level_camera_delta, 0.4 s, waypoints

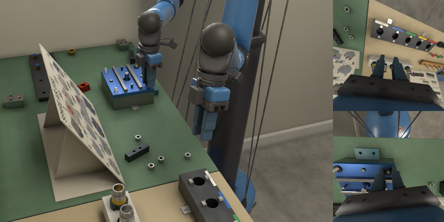R -32 765 1261, 0 100 0, 54 0 -84, 21. L 110 608 778, -9 96 -25, 48 -18 -86, 24. Base. Camera 1711, 2 58 82, 100 -4 0

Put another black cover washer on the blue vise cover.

R500508500499500500490 L500500500500500500499 B500500500
